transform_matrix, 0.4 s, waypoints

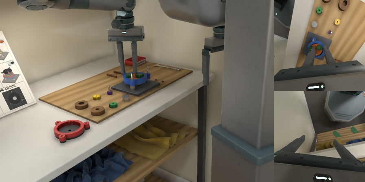R 415 -317 31, 0 0 -100, 0 100 0, 128. L 578 -4 88, 0 0 -100, 62 79 0, 37. Base. Camera -481 466 486, 83 -39 -39, -45 -89 -7
right matrix: -1.000 0.001 -0.003 0.415 0.001 1.000 0.001 -0.317 0.003 0.001 -1.000 0.031; gripper: 0.128
left matrix: -0.785 0.619 0.005 0.578 0.619 0.785 0.000 -0.004 -0.004 0.003 -1.000 0.088; gripper: 0.037
base: 0.000 0.000 0.000

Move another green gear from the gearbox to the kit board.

right matrix: -1.000 0.001 -0.002 0.415 0.001 1.000 0.001 -0.317 0.002 0.001 -1.000 0.032
left matrix: -0.139 0.990 0.002 0.579 0.990 0.139 -0.002 -0.004 -0.002 0.002 -1.000 0.086
